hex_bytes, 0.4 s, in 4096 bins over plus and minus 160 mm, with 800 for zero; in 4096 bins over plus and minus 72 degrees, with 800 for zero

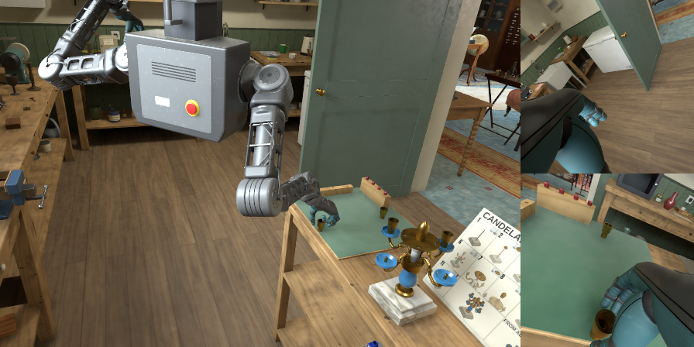R 281 812 1206, -3 98 17, 99 1 10, 43, tips 15 17 125, 23 76 126, 6 76 125, -10 40 66. L -498 290 1666, 0 100 0, -43 0 -90, 96, tips 15 12 123, 21 -106 124, 4 -106 125, -13 -107 122. Base. Camera 861, 3 46 89, 100 -6 0

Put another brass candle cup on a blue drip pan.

7F57FA8017F17FA80CA847FF83F8008007B48008007C1809800800800800800800800800800000800800800800800800800800800800800800800800800
